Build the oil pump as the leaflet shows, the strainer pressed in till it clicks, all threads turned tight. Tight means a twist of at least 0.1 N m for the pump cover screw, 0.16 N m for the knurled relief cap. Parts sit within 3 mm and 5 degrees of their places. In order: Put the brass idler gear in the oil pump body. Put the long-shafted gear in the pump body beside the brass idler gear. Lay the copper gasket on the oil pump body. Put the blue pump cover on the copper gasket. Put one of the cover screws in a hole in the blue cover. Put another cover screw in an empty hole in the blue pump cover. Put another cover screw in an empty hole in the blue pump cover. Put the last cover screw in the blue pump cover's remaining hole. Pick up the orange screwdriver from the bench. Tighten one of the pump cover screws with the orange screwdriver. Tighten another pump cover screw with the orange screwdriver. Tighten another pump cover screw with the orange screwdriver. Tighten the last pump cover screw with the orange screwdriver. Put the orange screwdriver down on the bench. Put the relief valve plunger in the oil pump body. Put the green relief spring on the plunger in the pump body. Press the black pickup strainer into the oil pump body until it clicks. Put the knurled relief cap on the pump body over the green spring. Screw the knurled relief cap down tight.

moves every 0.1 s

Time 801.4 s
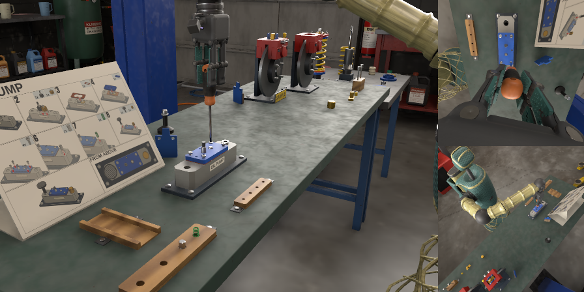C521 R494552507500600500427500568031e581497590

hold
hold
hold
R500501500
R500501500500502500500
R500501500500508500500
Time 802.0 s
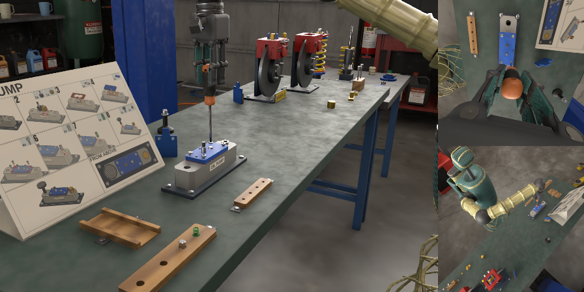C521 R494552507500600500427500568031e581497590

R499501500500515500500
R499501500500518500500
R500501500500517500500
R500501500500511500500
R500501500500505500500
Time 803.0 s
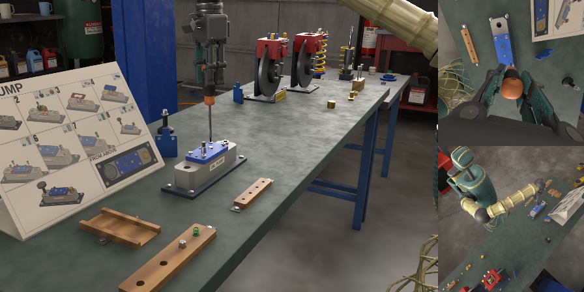C521 R494552507500600500445500583031e582495589

R500486496500498501500
R499481491500495501500
R498483486500491500500
R497488484500487500500
R498491483501485500500
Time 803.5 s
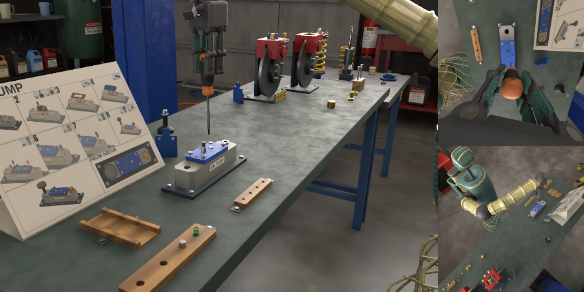C521 R493544502500600500435500576031e581493585

R498492484500484500500
R498493484500483500500
R497494484500482500500
R497494483500482501500
R497498480500483501500
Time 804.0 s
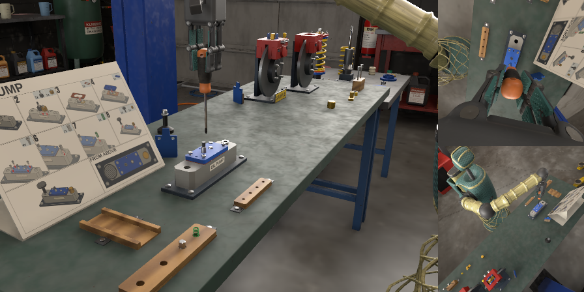C521 R492541494500600500414500551031e577494578

R497503478500484500500
R497511478500487500500
R497517480500491500500
R498518484500495500500
R498515489500495500500
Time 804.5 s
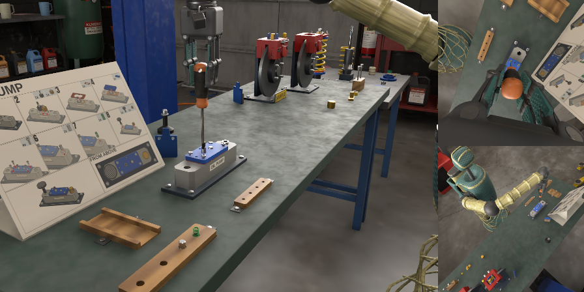C521 R490548482500600500405500532031e572498571

R500508494500480500500
R501503498500463500500
R501500500500454500500
R501500500500453500500
R502500500500453500500
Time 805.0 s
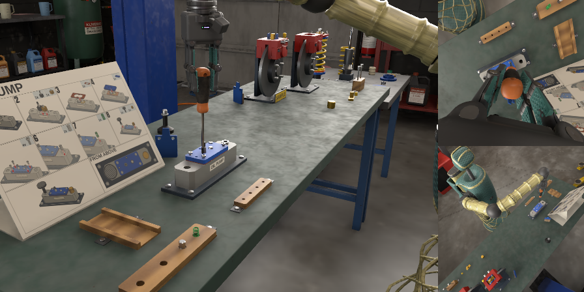C521 R490549481500600500405500470031e569504572

R501500500500453500500
R501499500500453500500
R501500501501453500500
R501500501500453500500
R501500501500453500500
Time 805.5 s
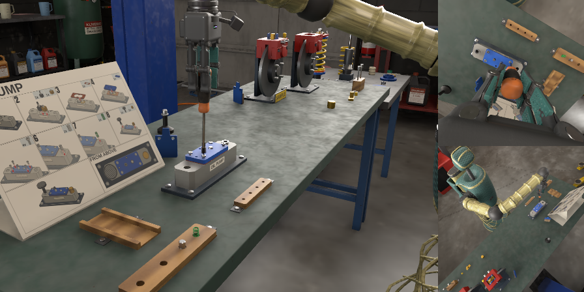C521 R491549482500600500471500404031e567511573

R500500501500453500500
R500499500500456500500
R500500500501472500500
R500500500501490500500
R500500499500498500500
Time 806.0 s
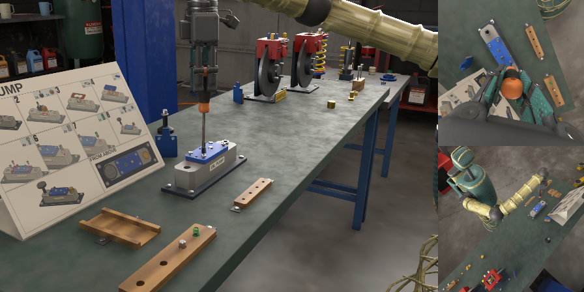C521 R491549482500600501522501402031e566514574

hold
hold
R500500502
R500501503
R500503502
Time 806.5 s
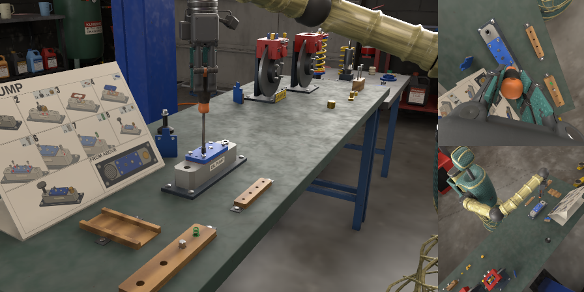C521 R491550483500600500522500402031e566515574

R501505500
R501505500
R500503500500504501500
R499504500500522500500
R499504499501541500500e502495499
